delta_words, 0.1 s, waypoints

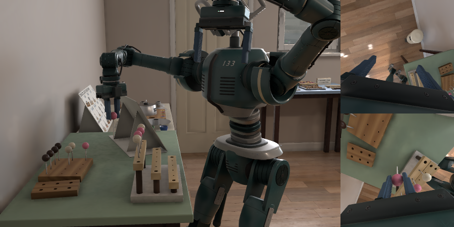R -224 303 1403, 1 100 -2, 72 1 70, 28. L 121 59 918, -11 98 -19, -88 -1 47, 110. Base. Camera 567, 0 21 98, 100 2 0

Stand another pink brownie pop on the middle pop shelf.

R right 53 up 47 near 47 tipaway 1 cw 2 tipleft 1 close 1 L right 0 tipaway 0 B501500500
